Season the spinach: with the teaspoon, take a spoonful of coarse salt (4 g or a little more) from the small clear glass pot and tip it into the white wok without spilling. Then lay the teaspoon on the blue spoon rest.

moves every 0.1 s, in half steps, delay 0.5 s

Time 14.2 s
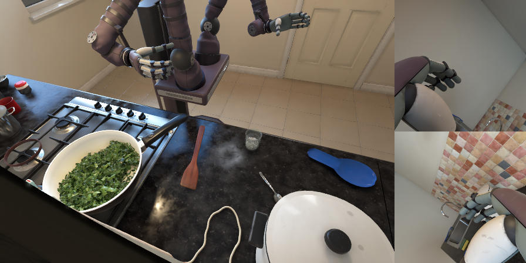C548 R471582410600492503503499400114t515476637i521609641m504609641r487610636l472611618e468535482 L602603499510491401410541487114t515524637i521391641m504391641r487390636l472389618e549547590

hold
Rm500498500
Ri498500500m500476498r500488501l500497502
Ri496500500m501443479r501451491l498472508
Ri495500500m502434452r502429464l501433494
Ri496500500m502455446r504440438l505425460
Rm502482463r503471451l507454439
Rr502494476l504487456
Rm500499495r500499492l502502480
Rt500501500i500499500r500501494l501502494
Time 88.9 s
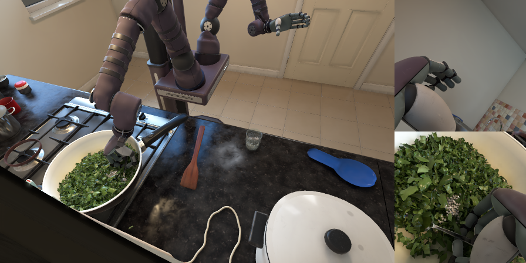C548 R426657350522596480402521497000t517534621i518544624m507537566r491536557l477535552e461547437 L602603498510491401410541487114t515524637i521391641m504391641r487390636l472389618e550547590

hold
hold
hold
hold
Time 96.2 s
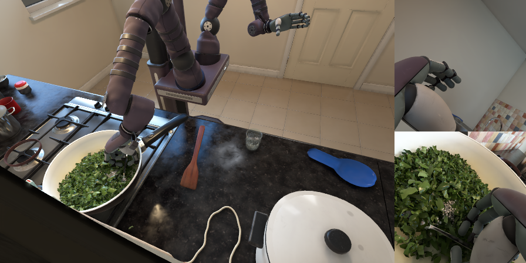C548 R425655351498599489400497493006t516525622i516559623m506535579r491532570l477532563e464548434 L602603498510491401410541487114t515524637i521391641m504391641r487390636l472389618e550547590

hold
hold
hold
hold
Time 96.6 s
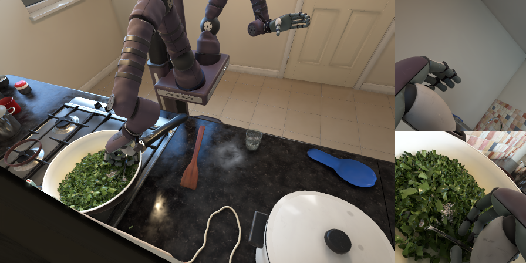C548 R424655352494599491401493492006t516525622i516559623m506535579r491532570l477532563e465549434 L602603498510491401410541487114t515524637i521391641m504391641r487390636l472389618e550547590

R500500502t500505500i500495500
hold
Ri501495500
R500500502i501494500
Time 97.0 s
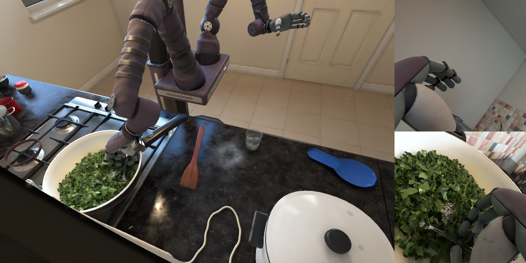C548 R424655351494599491401493492006t516525622i516559623m506535579r491532570l477532563e465549434 L602603498510491401410541487114t515524637i521391641m504391641r487390636l472389618e550547590

Ri501494500
Rt500501500i500494500
Rt501502500i501494499
Rt500499500i500498499
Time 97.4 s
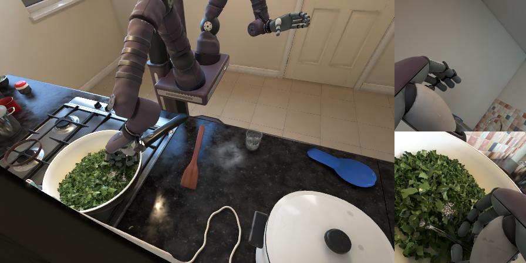C548 R424655351494599491401493492001t516530622i516556624m506534579r491532570l477532563e465549434 L602603498510491401410541487114t515524637i521391641m504391641r487390636l472389618e550547590

Rt501502498i501496497m500501500r500500499l500500499
Rt501504498i501495497m500500497r500500497l500500497
Rm500500496r500500496
Rt500504499m500500496r500500496l500501497
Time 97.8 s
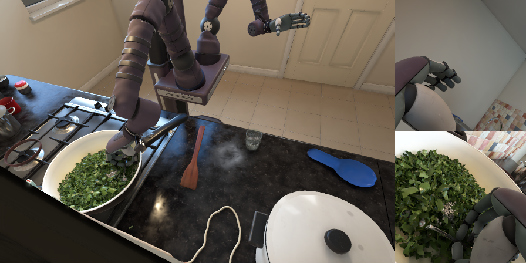C548 R424655351494599491401493492000t516531622i517550624m506535579r491532570l477532563e465549434 L602603498510491401410541487114t515524637i521391641m504391641r487390636l472389618e550547590

Ri500495498m500500496r500501496l500501497
Rt500505498i500495497m500500496r500501496l500501497
Rm500500496r500501497l500501497
Ri501494497m500500496r500501497l500501497
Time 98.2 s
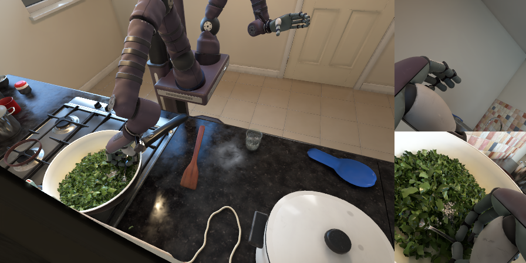C548 R424655351494599491401493492000t517531621i518548623m506535577r491532568l477532561e465549434 L602603498510491401410541487114t515524637i521391641m504391641r487390636l472389618e550547590

Rm500500496r500501497l500501497
hold
Rt501506498m500501498r500501498l500501497
hold
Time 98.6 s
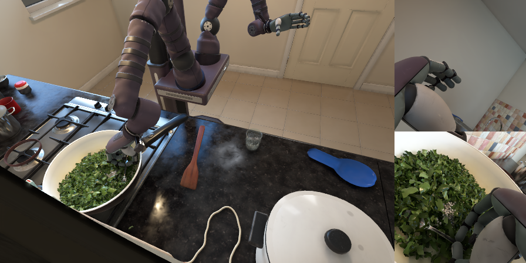C548 R424655351494599491401493492000t517531621i517548623m506535572r491533563l477533557e465549434 L602603498510491401410541487114t515524637i521391641m504391641r487390636l472389618e550547590

Rm500502499r500502498l500501498
hold
hold
hold
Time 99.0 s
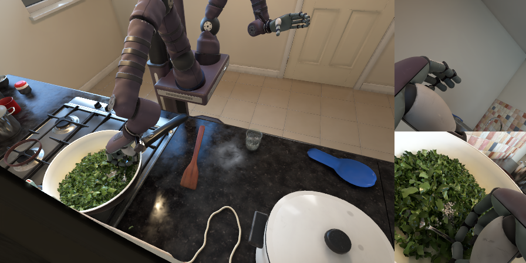C548 R424655351494599491401493492000t517531622i517547623m507535568r491534560l477534554e465549434 L602603498510491401410541487114t515524637i521391641m504391641r487390636l472389618e550547590

hold
hold
hold
hold
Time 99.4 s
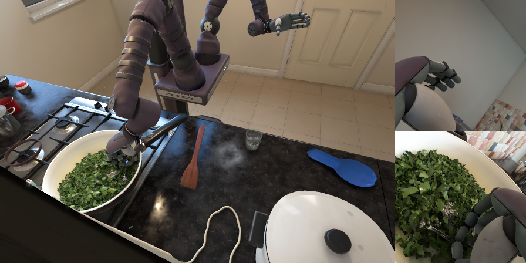C548 R424655351494599491401493492000t517531622i517547623m507537566r491536557l477535552e465549434 L602603498510491401410541487114t515524637i521391641m504391641r487390636l472389618e550547590

hold
hold
hold
hold
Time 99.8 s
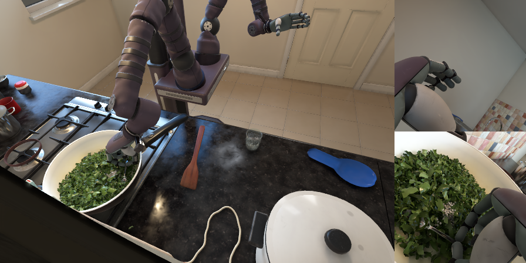C548 R424655351494599491401493492000t517531622i517547623m507537566r491536557l477535552e465549434 L602603498510491401410541487114t515524637i521391641m504391641r487390636l472389618e550547590

hold
hold
hold
hold
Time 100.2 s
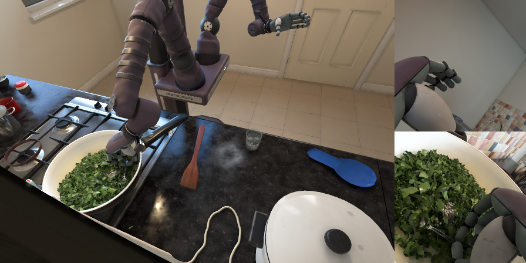C548 R424655351494599491401493492000t517531622i517547623m507537566r491536557l477535552e465549434 L602603498510491401410541487114t515524637i521391641m504391641r487390636l472389618e550547590

hold
hold
hold
hold
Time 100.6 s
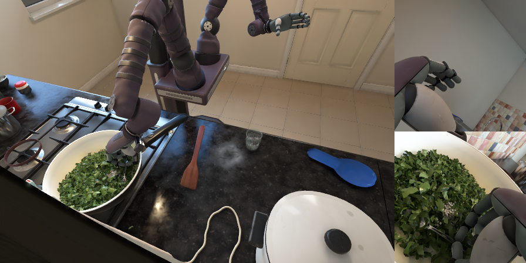C548 R424655351494599491401493492000t517531622i517547623m507537566r491536557l477535552e465549434 L602603498510491401410541487114t515524637i521391641m504391641r487390636l472389618e550547590

hold
hold
hold
hold
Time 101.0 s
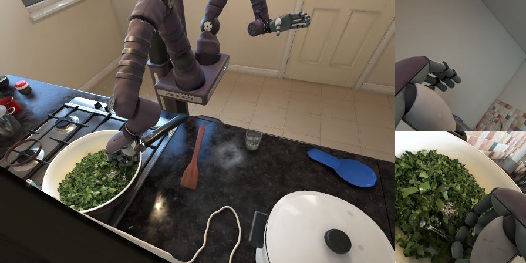C548 R424655351494599491401493492000t517531622i517547623m507537566r491536557l477535552e465549434 L602603498510491401410541487114t515524637i521391641m504391641r487390636l472389618e550547590

hold
hold
hold
hold
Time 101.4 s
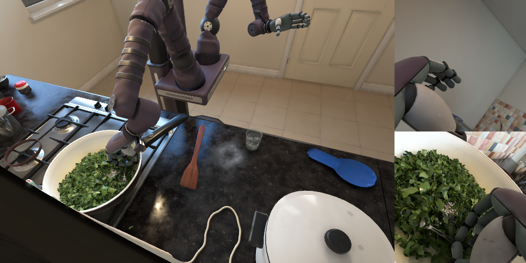C548 R424655351494599491401493492000t517531622i517547623m507537566r491536557l477535552e465549434 L602603498510491401410541487114t515524637i521391641m504391641r487390636l472389618e550547590

hold
hold
hold
hold
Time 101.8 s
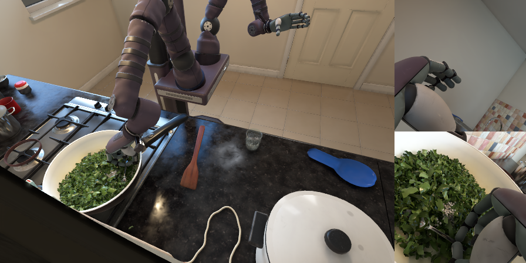C548 R424655351494599491401493492000t517531622i517547623m507537566r491536557l477535552e465549434 L602603498510491401410541487114t515524637i521391641m504391641r487390636l472389618e550547590

hold
hold
R498494502
R498490502
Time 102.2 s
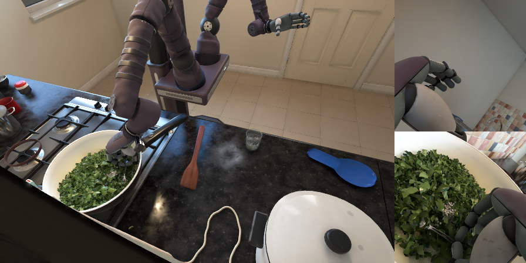C548 R424655351494599491401493492000t517531622i517547623m507537566r491536557l477535552e465549434 L602603498510491401410541487114t515524637i521391641m504391641r487390636l472389618e550547590

R496484502
R496480502
R496474502
R496472502
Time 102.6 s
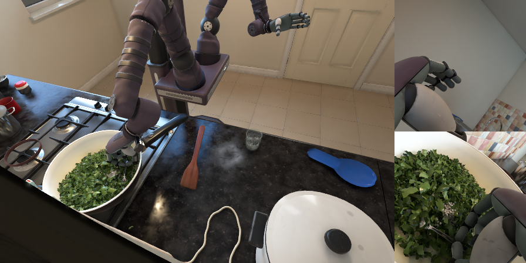C548 R424655351494599491401493492000t517531622i517547623m507537566r491536557l477535552e465549434 L602603498510491401410541487114t515524637i521391641m504391641r487390636l472389618e550547590

R494470502
R494472502
R494476502
R496482502
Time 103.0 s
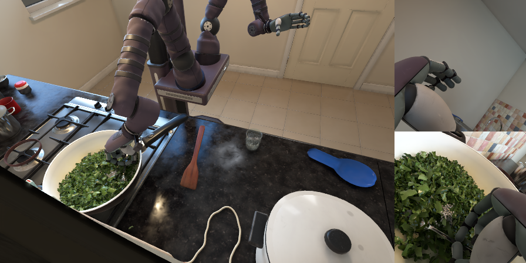C548 R424653351494599491401493492000t517531622i517547623m507537566r491536557l477535552e464548435 L602603498510491401410541487114t515524637i521391641m504391641r487390636l472389618e550547590

R498488502
hold
hold
hold
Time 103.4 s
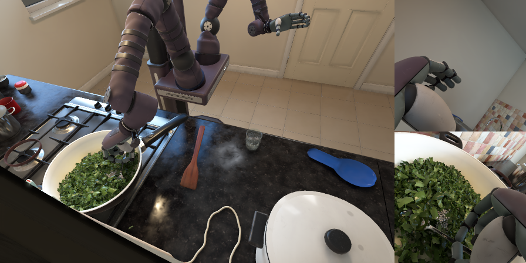C548 R423649351494599491401493492000t517531622i517547623m507537566r491536557l477535552e463547437 L602603498510491401410541487114t515524637i521391641m504391641r487390636l472389618e550547590

hold
hold
hold
hold
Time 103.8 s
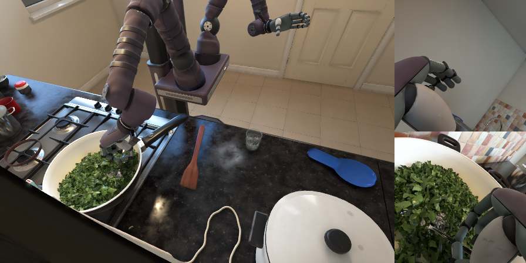C548 R423647351494599491401493492000t517531622i517547623m507537566r491536557l477535552e463547438 L602603498510491401410541487114t515524637i521391641m504391641r487390636l472389618e550547590

hold
hold
hold
hold
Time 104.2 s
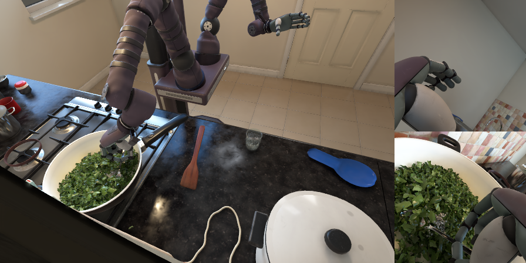C548 R423647351494599491401493492000t517531622i517547623m507537566r491536557l477535552e463547438 L602603498510491401410541487114t515524637i521391641m504391641r487390636l472389618e550547590

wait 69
R496492504502498502500
R492486508504496506500
R486474512510492512500
R483462519517488517500
R479454521523486525500
R477450523529482529500
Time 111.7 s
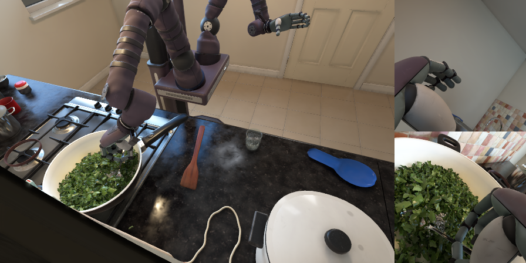C548 R423647351494599491401493492000t517531622i517547623m507537566r491536557l477535552e463547438 L602603498510491401410541487114t515524637i521391641m504391641r487390636l472389618e550547590

R477452521531482533500
R479456519533480535500
R480460515531480535500
R484462511531480535500
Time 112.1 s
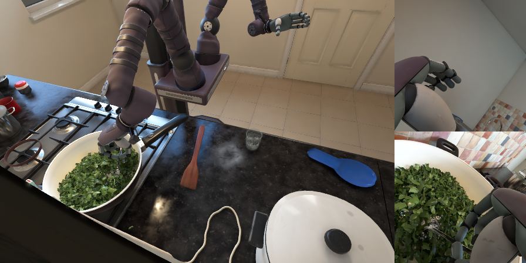C548 R421643354487599496402487487000t517531622i517547623m507537566r491536557l477535552e462546439 L602603498510491401410541487114t515524637i521391641m504391641r487390636l472389618e550547590

R486466508531480535500
R488468508533480535500
R490472506533480535500
R492476504533480535500
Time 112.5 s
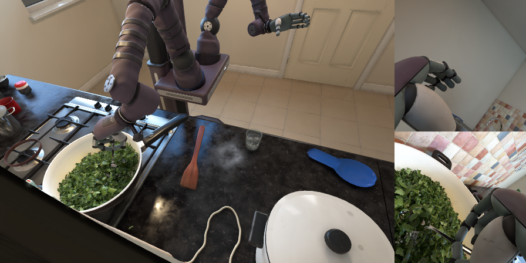C548 R416636357470595511407473473000t517531622i517547623m507537566r491536557l477535552e463546439 L602603498510491401410541487114t515524637i521391641m504391641r487390636l472389618e550547590

R494478502531480535500
R496480502531480535500
R498482500531480537500
R500486500533480537500
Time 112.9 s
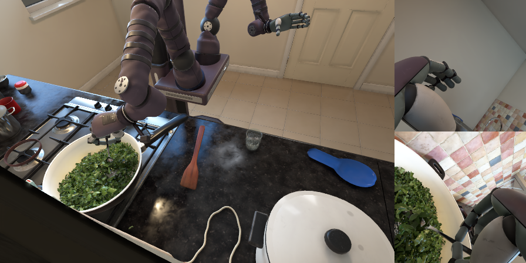C548 R413630359451584522417463458000t517531622i517547623m507537566r491536557l477535552e465546438 L602603498510491401410541487114t515524637i521391641m504391641r487390636l472389618e550547590

R502488500533480535500
R502490498533480535500
R504494500529480531500
R504494498525484529500
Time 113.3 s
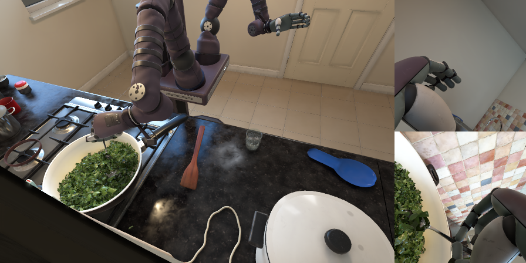C548 R411626359433568529431457442000t517531622i517547623m507537566r491536557l477535552e467547435 L602603498510491401410541487114t515524637i521391641m504391641r487390636l472389618e550547590

R502496500519488521500
R502498500515492516500
R500498502508494510500
hold
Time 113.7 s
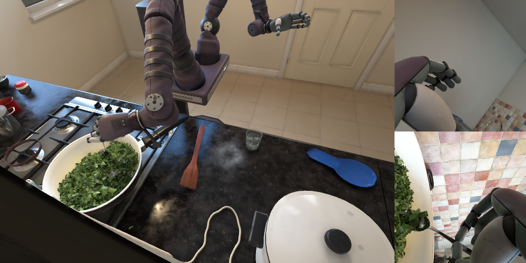C548 R411623359418548531447457427000t517531622i517547623m507537566r491536557l477535552e471549432 L602603498510491401410541487114t515524637i521391641m504391641r487390636l472389618e550547590

hold
hold
hold
hold
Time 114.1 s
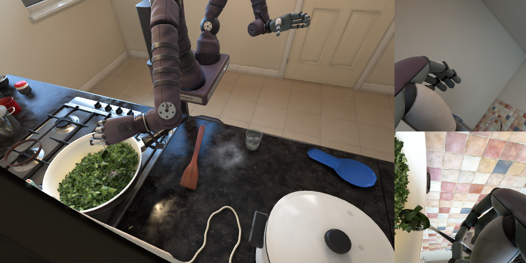C548 R411622359411535530457459420000t517531622i517547623m507537566r491536557l477535552e473550431 L602603498510491401410541487114t515524637i521391641m504391641r487390636l472389618e550547590

hold
hold
hold
hold
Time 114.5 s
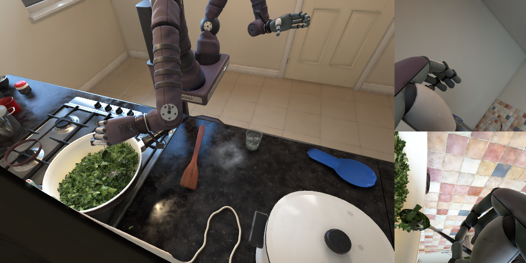C548 R411622359410533529458459419000t517531622i517547623m507537566r491536557l477535552e473550431 L602603498510491401410541487114t515524637i521391641m504391641r487390636l472389618e550547590

hold
hold
hold
hold
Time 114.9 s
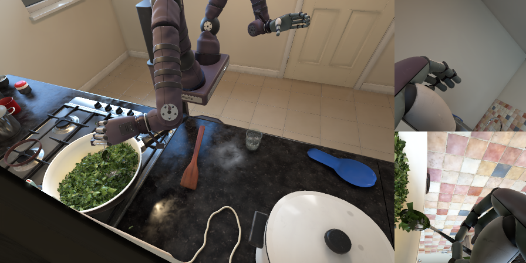C548 R411622359410533529458459419000t517531622i517547623m507537566r491536557l477535552e473550431 L602603498510491401410541487114t515524637i521391641m504391641r487390636l472389618e550547590

hold
hold
hold
hold
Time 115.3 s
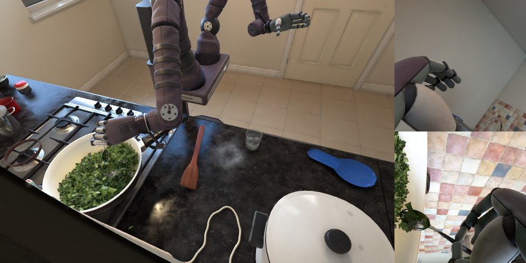C548 R411622359410533529458459419000t517531622i517547623m507537566r491536557l477535552e473550431 L602603498510491401410541487114t515524637i521391641m504391641r487390636l472389618e550547590

hold
hold
hold
R502492498504500504500
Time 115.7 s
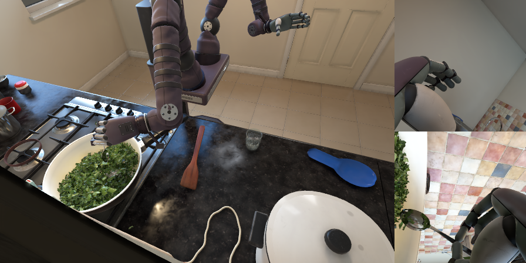C548 R411622359410533529458459419000t517531622i517547623m507537566r491536557l477535552e473550431 L602603498510491401410541487114t515524637i521391641m504391641r487390636l472389618e550547590

R508484494508502510500
R516474485517502519500e513514482
R521466479523504527500
R525462475527504533500
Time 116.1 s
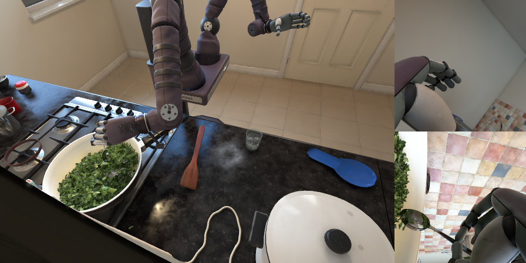C548 R411622359410533529458459419000t517531622i517547623m507537566r491536557l477535552e473550431 L602603498510491401410541487114t515524637i521391641m504391641r487390636l472389618e550547590

R527464471531504537500
R527466471531506537500
R527472471531506537500
R523476475527504533500
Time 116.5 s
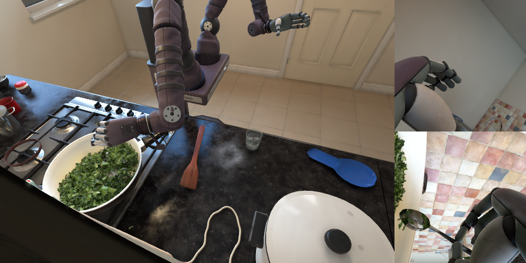C548 R413618357408523532461462416000t517531622i517547623m507537566r491536557l477535552e475552428 L602604498510491401410541487114t515524637i521391641m504391641r487390636l472389618e549547590

R519484481521502525500
R512488490513502518500
hold
R500496502502500504500
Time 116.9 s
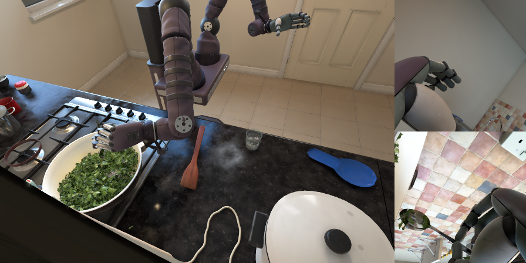C548 R417612352407499537465469411000t517531622i517547623m507537566r491536557l477535552e481557422 L602603498510491401410541487114t515524637i521391641m504391641r487390636l472389618e549547590

hold
hold
hold
hold
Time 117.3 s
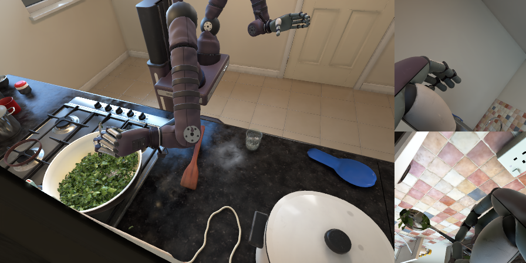C548 R420609349409484538467474409000t517531622i517547623m507537566r491536557l477535552e484561419 L602604498510491401410541487114t515524637i521391641m504391641r487390636l472389618e549547590

hold
R496498504
hold
hold
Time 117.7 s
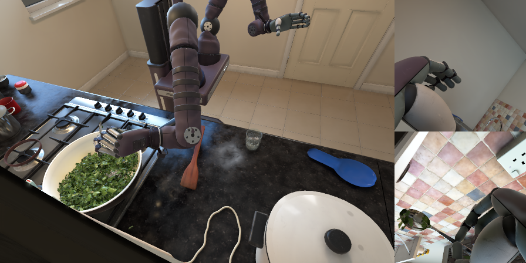C548 R420609349409484537468474409000t517531622i517547623m507537566r491536557l477535552e484561419 L602603498510491401410541487114t515524637i521391641m504391641r487390636l472389618e549547590

R496496504
hold
hold
hold
hold
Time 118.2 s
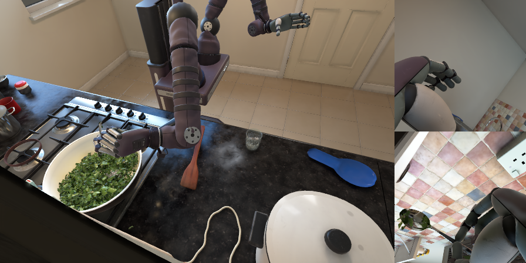C548 R420609349409484537468474409000t517531622i517547623m507537566r491536557l477535552e484561419 L602603498510491401410541487114t515524637i521391641m504391641r487390636l472389618e549547590

hold
hold
hold
hold
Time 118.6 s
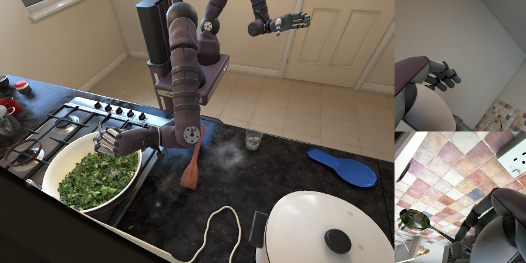C548 R419609350409484537468474409000t517531622i517547623m507537566r491536557l477535552e484560419 L602603498510491401410541487114t515524637i521391641m504391641r487390636l472389618e549547590

hold
hold
hold
hold
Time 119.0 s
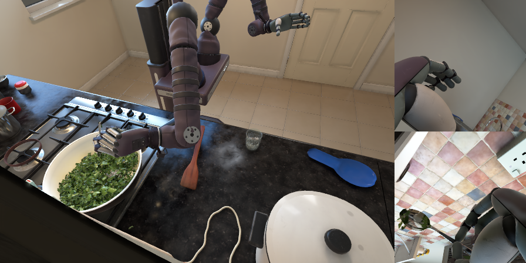C548 R419609350409484537468474409000t517531622i517547623m507537566r491536557l477535552e484560419 L602603498510491401410541487114t515524637i521391641m504391641r487390636l472389618e549547590

hold
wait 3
R498420502
R498368502
R498424504
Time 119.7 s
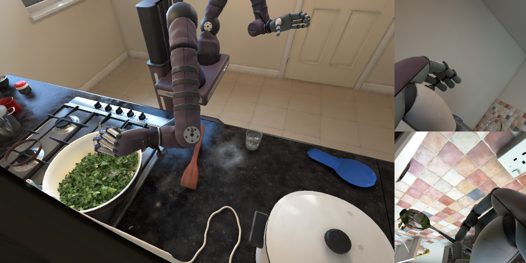C548 R419609350409484537468474409000t517531622i517547623m507537566r491536557l477535552e484560419 L602603498510491401410541487114t515524637i521391641m504391641r487390636l472389618e549547590

R498522506
R500512500
R500446498
R496470504
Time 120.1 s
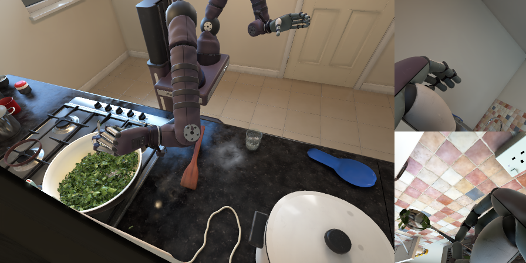C548 R420600349409484537468474409000t517531622i517547623m507537566r491536557l477535552e482556423 L602603498510491401410541488114t515524637i521391641m504391641r487390636l472389618e549547590

R496544508
R498524504
R500452500
R498474504
